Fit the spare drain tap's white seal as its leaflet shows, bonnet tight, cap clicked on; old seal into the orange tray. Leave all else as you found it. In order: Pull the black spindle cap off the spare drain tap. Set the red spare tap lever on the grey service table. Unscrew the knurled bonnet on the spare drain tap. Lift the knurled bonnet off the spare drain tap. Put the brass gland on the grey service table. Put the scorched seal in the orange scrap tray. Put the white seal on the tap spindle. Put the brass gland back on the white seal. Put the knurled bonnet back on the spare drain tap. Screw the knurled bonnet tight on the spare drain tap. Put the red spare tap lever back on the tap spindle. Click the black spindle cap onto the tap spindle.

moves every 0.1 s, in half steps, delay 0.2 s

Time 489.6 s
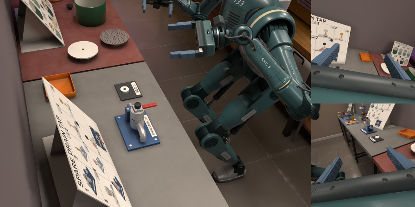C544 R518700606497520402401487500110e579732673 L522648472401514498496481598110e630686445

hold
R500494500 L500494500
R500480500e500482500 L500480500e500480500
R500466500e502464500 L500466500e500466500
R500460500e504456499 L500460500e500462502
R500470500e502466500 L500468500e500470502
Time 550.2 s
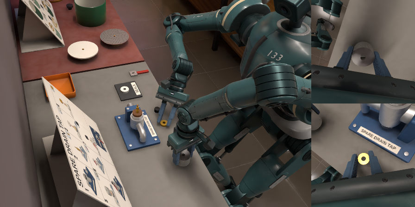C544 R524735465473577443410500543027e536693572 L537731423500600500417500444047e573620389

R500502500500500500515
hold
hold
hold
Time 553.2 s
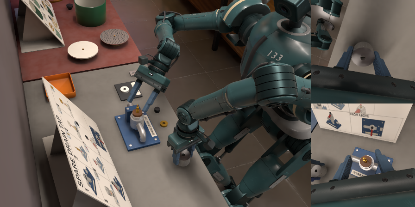C544 R499707457455570444422500563057e526686561 L537731423500600500417500444047e573620389

R500514500500500500460
R500506500500500500460
R500502500500500500460
R500500500500500500466
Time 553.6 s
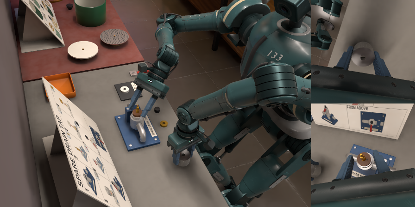C544 R498713457455570444422500563043e527688561 L537731423500600500417500444047e573620389

hold
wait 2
R500490500
R500472500
R502452500
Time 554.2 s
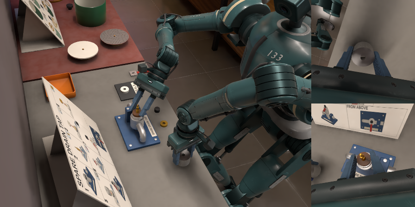C544 R498714457455570444422500563033e527688562 L537731423500600500417500444047e573620389

R502436500
R484436511500504500500
R456450530500510500500
R427472551498514500500
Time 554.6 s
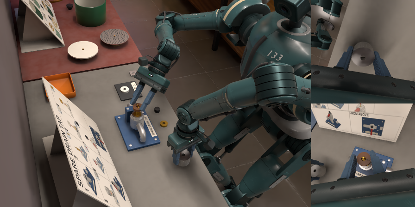C544 R499705457455570444422500563033e526685561 L537731423500600500417500444047e573620389

R411492562498516500500
R405510565500518502500e514488536
R406520567500520502500
R406526567500522500500
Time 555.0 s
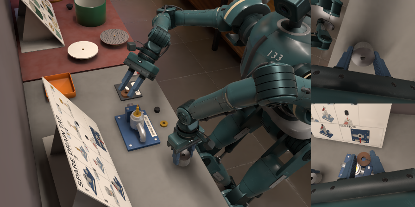C544 R486698466450569448428501569033e527681566 L537731423500600500417500444047e573620389

R408530566500520500500
R409534564500520500500
R409536564500520502500
R409538564500520502500
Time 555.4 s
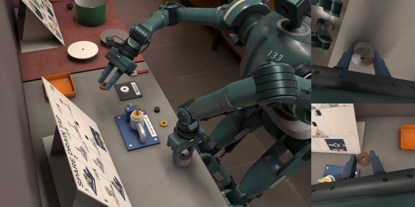C544 R466703479444570456439500579033e529680570 L537731423500600500417500444047e573620389

R411538564500520500500
R411538564500520500500
R411536562500518502500
R413536559500518502500
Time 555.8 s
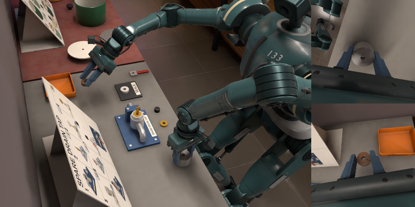C544 R447711493438570464450500587033e529682570 L537731423500600500417500444047e573620389

R415534559500518500500
R431530548500516500500
R453526532500512502500
R473520519
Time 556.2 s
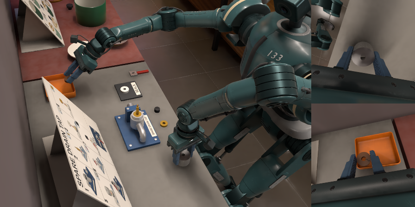C544 R429719506434570473462500593033e527683564 L537731423500600500417500444047e573620389

hold
R498502500
hold
hold
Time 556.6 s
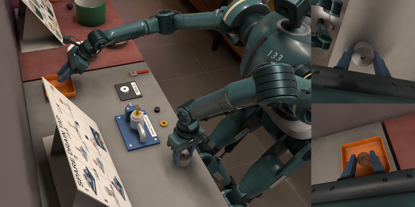C544 R422724511432569476467500594033e525684561 L537731423500600500417500444047e573620389

R501520496
R501538492
R501550494
R500544500
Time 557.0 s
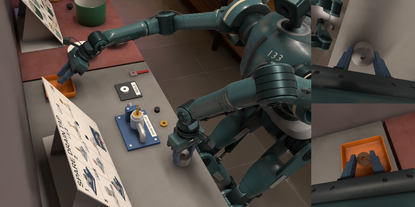C544 R422726510432569476467500594033e525685560 L537731423500600500417500444047e573620389

R502530500
R500514500
hold
R500500500500500500515
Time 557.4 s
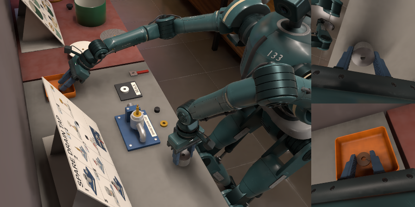C544 R422734510432569476467500594033e526688558 L537731423500600500417500444047e573620389

hold
hold
hold
R500496502
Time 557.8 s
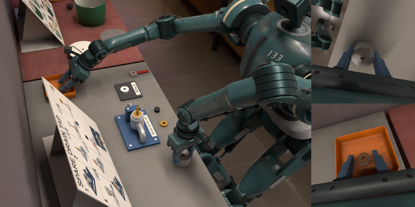C544 R422734510432569476467500594048e526688558 L537731423500600500417500444047e573620389

R500482502
R504466499
R524452498500500498500e505476532
R549452500501498496503
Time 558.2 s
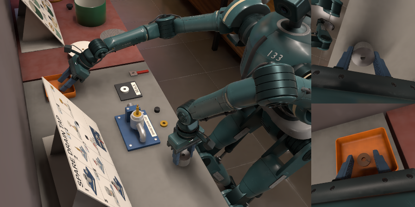C544 R422732510432569476467500594048e526688558 L537731423500600500417500444047e573620389

R575468501501496496500
R595488498501492496505
R605500498501492496500
R607502498501492494505
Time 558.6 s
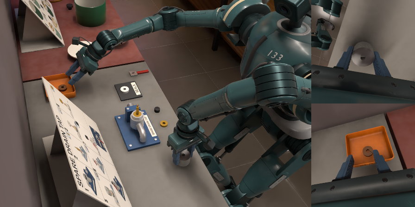C544 R434723510433571476465500594048e529684568 L537731423500600500417500444047e573620389

R607502498503492493500
R607502498503492493500
R608502500501492494500
R606502500501494494503
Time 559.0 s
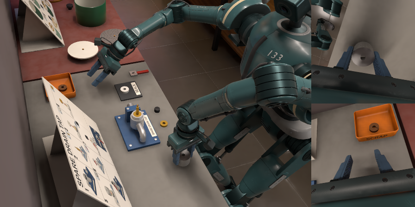C544 R456723510437573473460499592054e538682581 L537731423500600500417500444047e573620389

R601502499501494494500
R593504498503494495500
R565514499501494496500
R538522500
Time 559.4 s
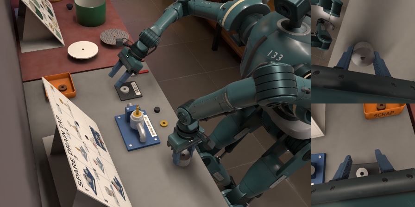C544 R477723510441575471456500590057e546678590 L537731423500600500417500444047e573620389

R516518499
hold
hold
hold
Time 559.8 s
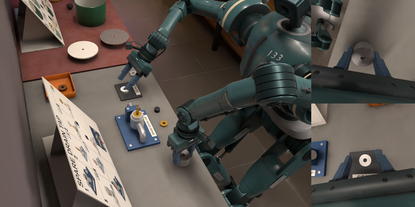C544 R484726509442576471455500589057e549677593 L537731423500600500417500444047e573620389

R500514500
R500526500
R500532500
R500528500500500500460e498502498
R500520500500500500460
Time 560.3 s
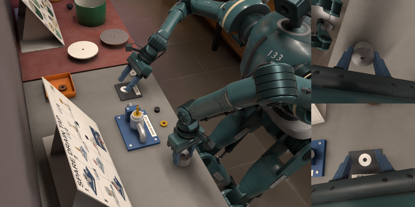C544 R484729509443576470455500589057e549678593 L537731423500600500417500444047e573620389

R498508502500500500460
R500502502500500500460
R500500500500500500464
hold
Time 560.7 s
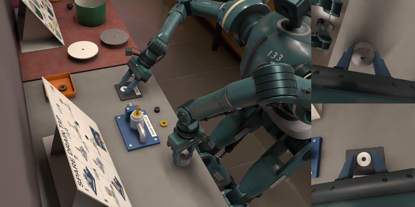C544 R484733509443576470454500589036e549679592 L537731423500600500417500444047e573620389

hold
hold
R500498500
R502482498
R503464493
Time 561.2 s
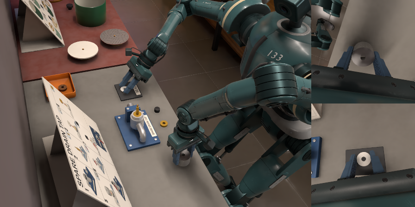C544 R484733509443576470454500589033e549679592 L537731423500600500417500444047e573620389

R508444474500494500500
R512432453500488500500
R517424434500482500500
R520426426500480500500
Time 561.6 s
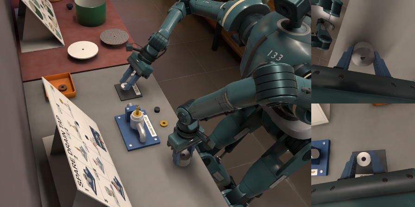C544 R485725506443576469452500588033e548678592 L537731423500600500417500444047e573620389

R521428421500480500500
R523430419500480500500
R524436415500480500500
R523446411500478500500e445494428
